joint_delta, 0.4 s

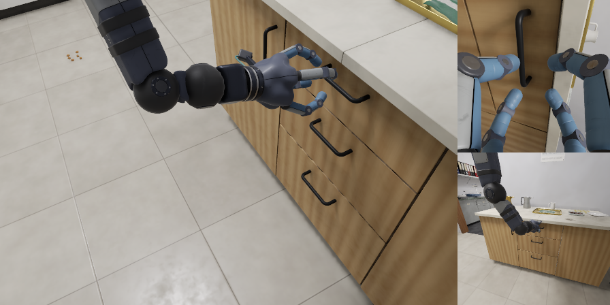R joints 81 -2 46 -70 -8 -1, 327 -138 759, 94 0 -34, 24 -71 66, 48, tips 0 -32 146, 32 0 147, 0 32 147, -32 0 147. Torso joints 437. Base. Camera -52 -560 1204, 25 59 -77, 89 -46 -6

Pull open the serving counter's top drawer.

R501481559494486537500t500500501i500500500m500500500r500500500 T463 B500500500
